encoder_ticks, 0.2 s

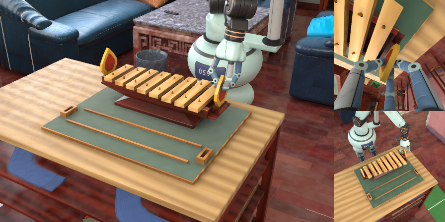R joints -30 25 99 -17 43 -49, 475 239 158, 19 -5 -98, 0 100 -5, 6, tips 0 -16 146, 6 6 143, -6 6 143. Torso joints 289. Base. Camera 1544 682 711, -75 -45 -49, -52 85 1
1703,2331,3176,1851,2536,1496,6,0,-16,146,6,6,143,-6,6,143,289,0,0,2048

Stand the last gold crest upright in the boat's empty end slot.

1703,2331,3177,1851,2536,1496,12,0,-20,146,10,8,143,-10,8,143,289,0,0,2048
